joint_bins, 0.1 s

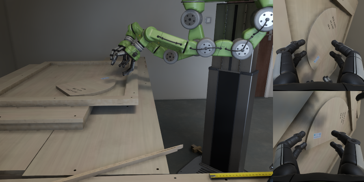R joints 70 -16 73 72 91 -139 2, 363 -556 1053, 63 -1 -78, 78 -1 63, 70, tips 19 -43 147, 18 43 147, -18 43 146, -18 -45 146. L joints -61 32 48 29 143 77 -2, 484 -415 1055, 53 -47 -71, 52 -48 71, 71, tips 19 43 146, 18 -44 146, -18 -44 146, -18 43 147. Torso joints 725. Camera 1357 557 1341, -69 -66 -31, -69 73 -2

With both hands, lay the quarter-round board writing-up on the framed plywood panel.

130 126 137 124 134 123 135 142 128 128 128 128 128 128 128 128 128 128 128 128 127 125 135 131 124 136 126 143 128 128 128 128 128 128 128 128 128 128 128 128 128
